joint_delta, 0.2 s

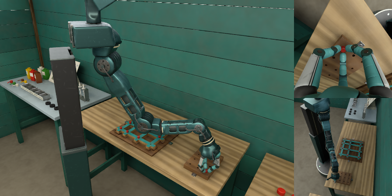R joints 35 25 77 -12 -64 -161, 485 -309 45, 0 0 -100, -61 79 0, 15, tips 0 -15 153, 14 8 152, -14 8 153. Torso joints 775. Base. Camera -144 -969 836, 36 83 -43, 92 -39 2

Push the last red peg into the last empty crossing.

R500497490499513503485t500504500i497498500m504498500 B500500500
